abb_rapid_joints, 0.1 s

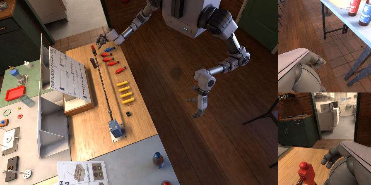R joints -15 43 102 -13 -76 144, 417 -617 973, 64 -24 -73, -34 -94 1, 48, tips 15 15 125, 23 78 125, 5 79 125, -11 40 66, -27 38 59. L joints -36 23 135 0 -74 98, 301 346 915, 29 -42 -86, -35 -88 31, 96, tips 15 12 123, 26 -105 124, 5 -106 125, -16 -106 122, -40 -102 103. Torso joints 536. Base. Camera 804 580 1873, -29 -49 -82, -76 64 -11
T_ROB_R: MoveAbsJ [-15.2,43.3,102.3,-13.3,-75.6,143.9], vmax, fine, tool0;
T_ROB_R: g_MoveTo 48.5;
T_ROB_R: Set_thumb [14.7,15.0,124.7];
T_ROB_R: Set_index [23.3,78.5,125.3];
T_ROB_R: Set_middle [5.0,78.5,125.0];
T_ROB_R: Set_ring [-11.3,39.9,65.7];
T_ROB_R: Set_little [-27.1,37.6,59.3];
T_ROB_L: MoveAbsJ [-35.7,23.0,134.7,-0.1,-74.1,97.8], vmax, fine, tool0;
T_ROB_L: g_MoveTo 96.0;
T_ROB_L: Set_thumb [15.0,12.0,123.1];
T_ROB_L: Set_index [25.9,-105.5,124.4];
T_ROB_L: Set_middle [5.0,-106.2,125.3];
T_ROB_L: Set_ring [-16.1,-106.4,121.7];
T_ROB_L: Set_little [-39.7,-102.1,103.2];
Set_torso [536.1];
Set_base [0.0,0.0,0.0];

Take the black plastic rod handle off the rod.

T_ROB_R: MoveAbsJ [-20.5,50.9,108.0,-6.0,-75.9,141.8], vmax, fine, tool0;
T_ROB_R: g_MoveTo 48.7;
T_ROB_R: Set_thumb [14.8,15.1,124.8];
T_ROB_R: Set_index [23.5,78.3,125.3];
T_ROB_R: Set_middle [5.0,78.0,125.0];
T_ROB_R: Set_ring [-11.4,39.9,65.4];
T_ROB_R: Set_little [-27.4,38.1,59.2];
T_ROB_L: MoveAbsJ [-35.6,23.0,134.6,-0.1,-74.1,97.8], vmax, fine, tool0;
T_ROB_L: Set_thumb [15.0,11.9,123.1];
T_ROB_L: Set_index [25.9,-105.4,124.4];
